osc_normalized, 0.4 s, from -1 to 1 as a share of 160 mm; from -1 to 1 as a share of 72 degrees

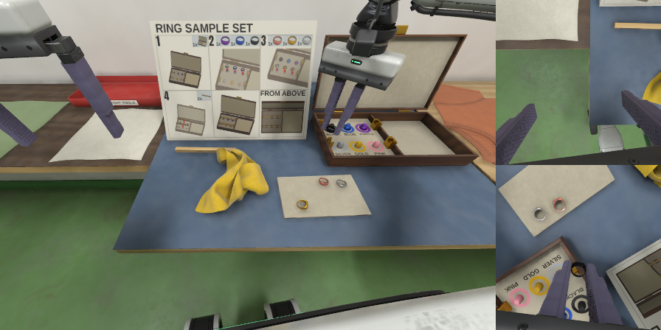R 483 -272 97, -1 1 -100, 75 66 0, 22. L 431 241 181, 0 0 -100, 0 -100 0, 128. Base. Head -9 49. Camera 147 -12 375, 65 -10 -75, -15 -99 0

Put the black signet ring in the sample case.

[0.394, -0.292, -0.006, 0.002, 0.002, 0.434, 0.72, 0.000, 0.000, 0.000, 0.000, 0.000, 0.000, -1.00, 0.000, 0.000, 0.000, 0.000, 0.000]
